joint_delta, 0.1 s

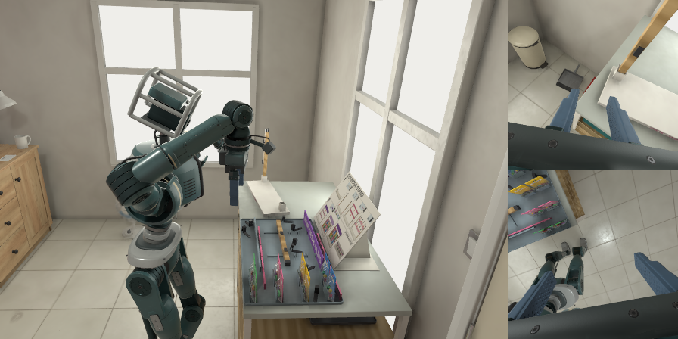R joints 166 57 -128 97 -50 115 -145, 333 -338 509, 1 0 -100, 0 -100 0, 110. L joints 105 131 -106 82 -81 38 -24, 190 791 177, 63 40 -67, 54 -84 0, 40. Torso joints 490. Base. Camera 435 -1200 933, -6 92 -38, 100 8 3

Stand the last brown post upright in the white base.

R500500500500500500500500 L490502498517487489511504
